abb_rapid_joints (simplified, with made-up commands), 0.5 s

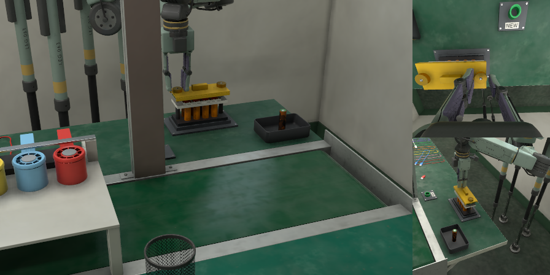R joints -43 103 75 108 73 100 139, 669 -99 129, 0 0 -100, -46 -89 0, 31. Torso joints 548. Camera 1673 -971 633, -64 63 -45, 70 72 1
MoveAbsJ [-43.2,102.6,75.1,107.8,73.0,100.0,139.4], v10, fine, tool0;
g_MoveTo 31.1;
Set_torso [547.5];

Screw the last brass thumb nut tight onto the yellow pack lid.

MoveAbsJ [-45.4,111.2,67.4,105.7,62.9,104.3,139.1], v200, fine, tool0;
g_MoveTo 71.1;
